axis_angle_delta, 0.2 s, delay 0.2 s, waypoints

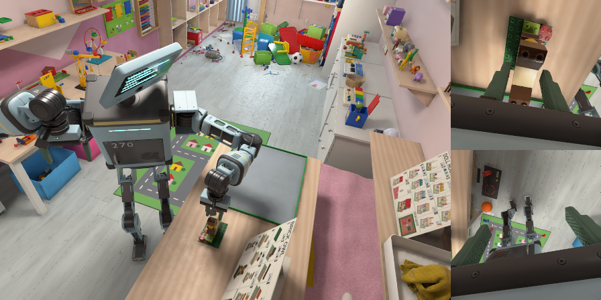R 400 -164 425, 0 0 -100, 0 -100 0, 110. L 485 323 140, -1 0 -100, -50 -87 0, 44. Base. Camera 1150 167 1081, -73 19 -65, 19 98 8

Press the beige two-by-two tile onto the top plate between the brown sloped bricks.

right position: 0.0 0.0 0.1; rotation: -0.37 0.93 0.02 0.1
left position: 0.0 0.0 0.3; rotation: 0.73 0.18 -0.66 0.3
base: 0.0 0.0 0.0
